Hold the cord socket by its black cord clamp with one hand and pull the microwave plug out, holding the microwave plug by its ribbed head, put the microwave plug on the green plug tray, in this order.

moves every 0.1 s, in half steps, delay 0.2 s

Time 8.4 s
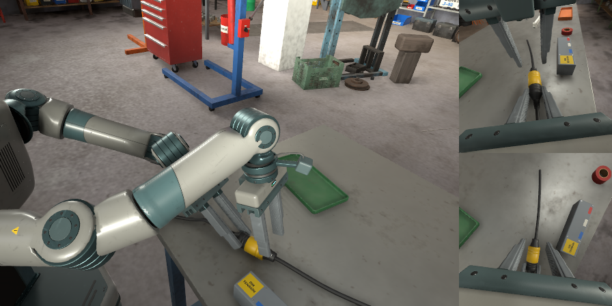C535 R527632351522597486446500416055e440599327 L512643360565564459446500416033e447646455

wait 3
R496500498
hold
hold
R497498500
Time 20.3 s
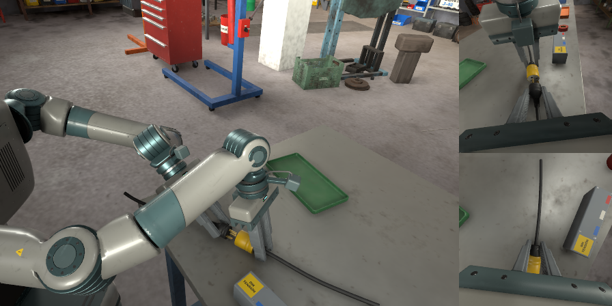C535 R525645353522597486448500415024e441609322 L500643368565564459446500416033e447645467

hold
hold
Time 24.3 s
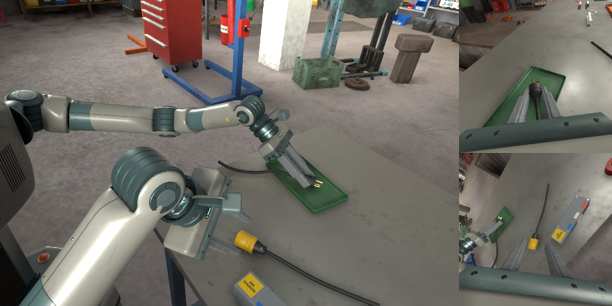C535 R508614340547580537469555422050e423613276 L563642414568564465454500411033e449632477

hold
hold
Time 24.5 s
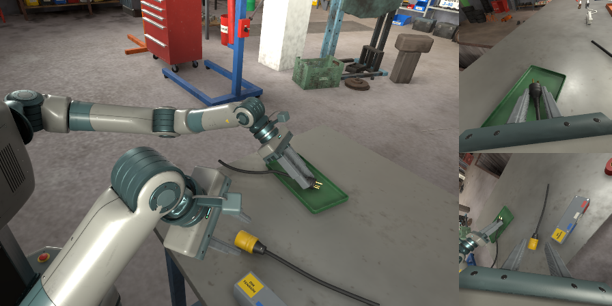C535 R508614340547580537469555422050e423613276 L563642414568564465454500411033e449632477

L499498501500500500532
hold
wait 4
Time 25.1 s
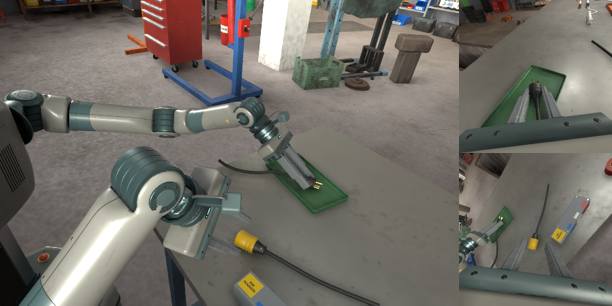C535 R508614340547580537469555422050e423613276 L563642414568564465454500411033e449632477

hold
hold
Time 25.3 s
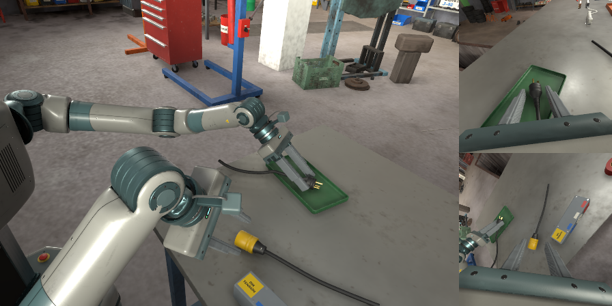C535 R508614340547580537469555422050e423613276 L563643414568564465454500411065e449632477

L494492503
L489480505
L477462511
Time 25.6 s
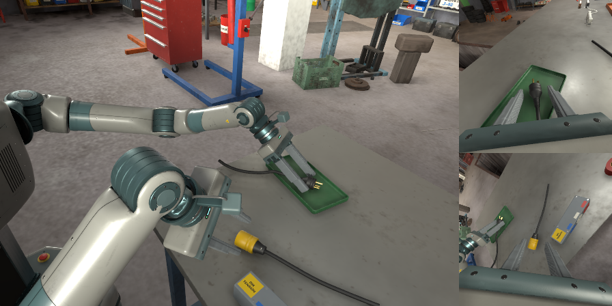C535 R508614340547580537469555422050e423613276 L563642414568564465454500411065e449632477

L463440516
L448418518
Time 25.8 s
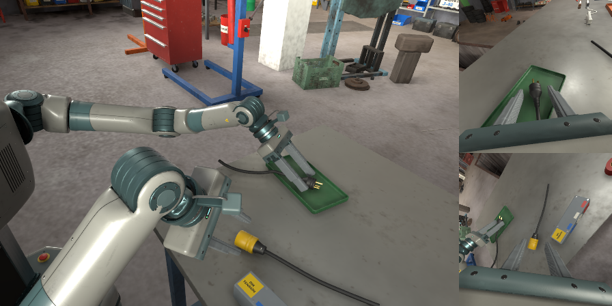C535 R509614340547580537469555422050e423613276 L562641414568564465454500411065e449632478

L436400519
L429396517
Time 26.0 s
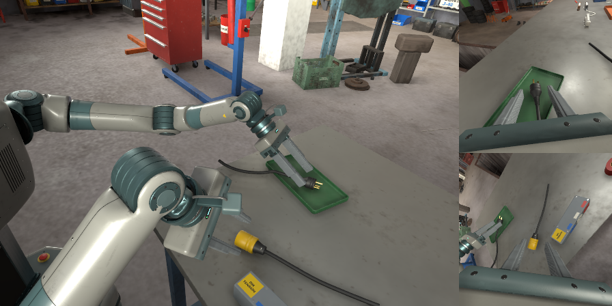C535 R508614340547580537469555422050e423613276 L558635415568564465454500411065e448630481

L426400512
L432418506
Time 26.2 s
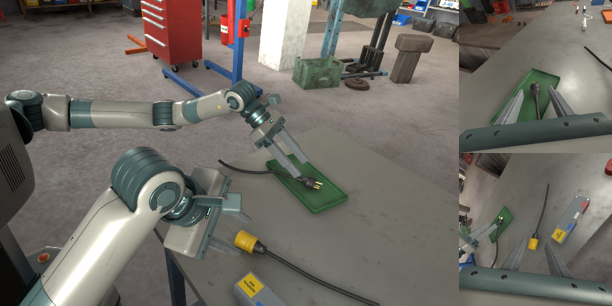C535 R508614340547580537469555422050e423613276 L553627417569564465454500411065e448627484

L445436500
L462458497
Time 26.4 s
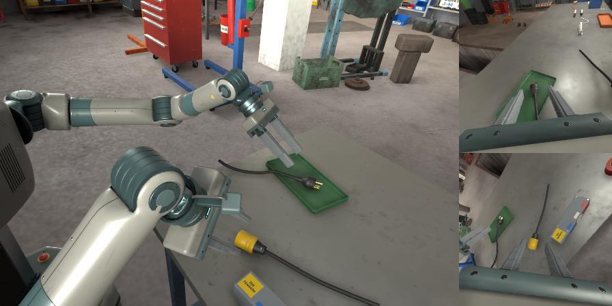C535 R508614340547580537469555422050e423613276 L548620418569564465454500411065e447624487

hold
L489488500
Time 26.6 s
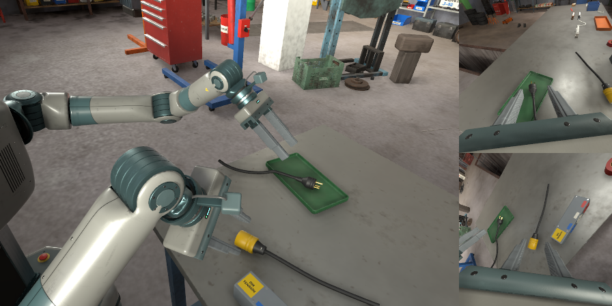C535 R508614340547580537469555422050e423613276 L544616417568564465454500411065e447623488

hold
hold
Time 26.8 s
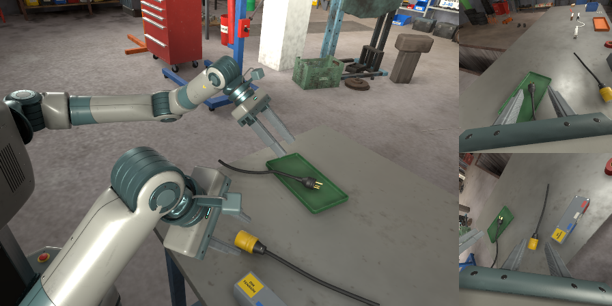C535 R508614340547580537469555422050e423613276 L543615417568564465454500411065e447622488

hold
hold
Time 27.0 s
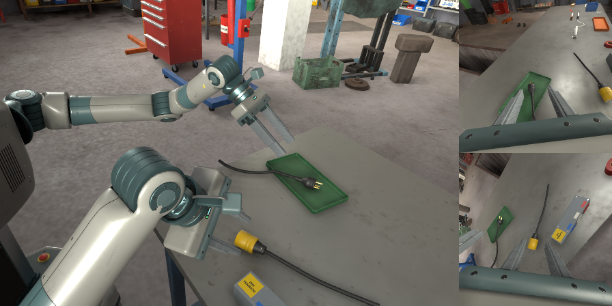C535 R508614340547580537469555422050e423613276 L543615417568564465454500411065e447622488

hold
hold
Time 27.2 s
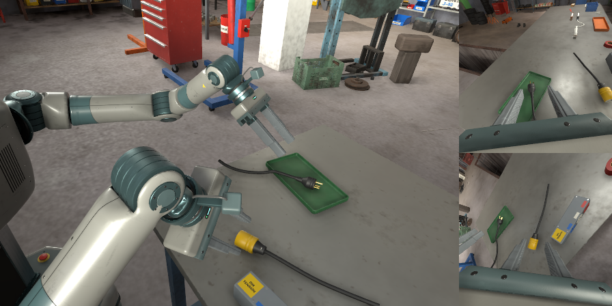C535 R508614340547580537469555422050e423613276 L543615417568564465454500411065e447622488

hold
hold
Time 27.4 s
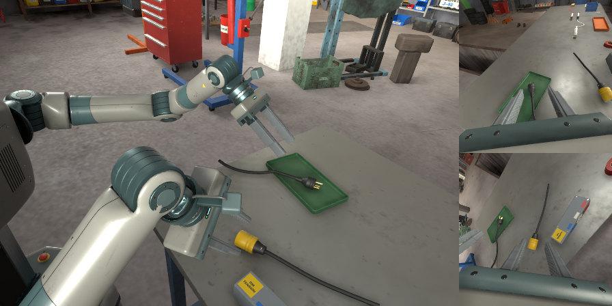C535 R508614340547580537469555422050e423613276 L543615417568564465454500411065e447622488

hold
hold
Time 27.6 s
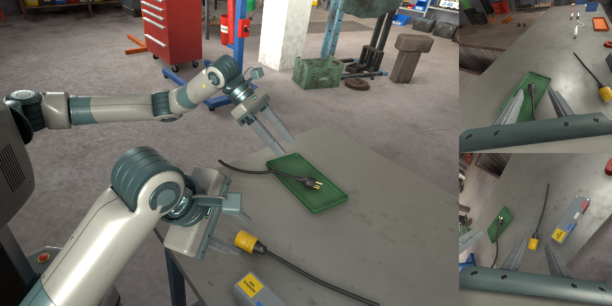C535 R508614340547580537469555422050e423613276 L543615417568564465454500411065e447622488

done
